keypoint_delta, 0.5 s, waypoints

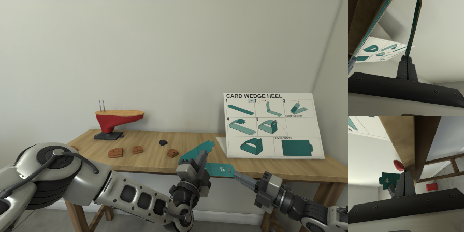R 234 373 405, -69 0 73, 0 100 1, 1. L 104 283 412, 46 -28 84, -57 -82 4, 1. Base. Camera 373, 0 32 95, 100 0 0

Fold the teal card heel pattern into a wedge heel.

R502499500500506501500497500 L491485501527549499508547500 B500500500
